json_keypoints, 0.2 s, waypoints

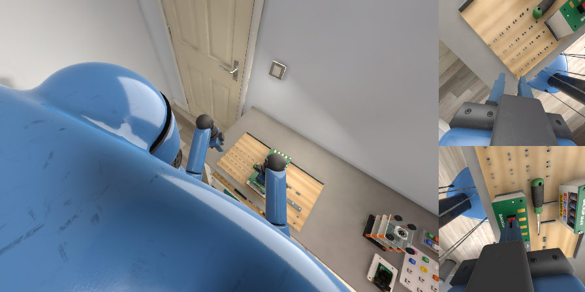R 387 22 121, 0 0 -100, 100 0 0, 4. L 377 293 155, 20 -26 -95, -78 -62 0, 30. Base. Camera 79 43 874, 36 32 -88, 66 -75 0
{"right": {"points": [386.5, 21.6, 240.7, 375.0, 21.7, 120.6, 398.8, 21.8, 120.7]}, "left": {"points": [353.1, 323.4, 268.8, 357.4, 277.1, 155.3, 396.9, 308.3, 155.2]}, "base": [0.0, 0.0, 0.000]}

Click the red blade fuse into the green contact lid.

{"right": {"points": [387.5, 21.8, 236.7, 378.4, 23.1, 116.6, 398.4, 23.0, 116.8]}, "left": {"points": [352.8, 323.8, 267.9, 357.1, 277.5, 154.4, 396.6, 308.7, 154.4]}, "base": [-0.3, -0.2, 0.000]}
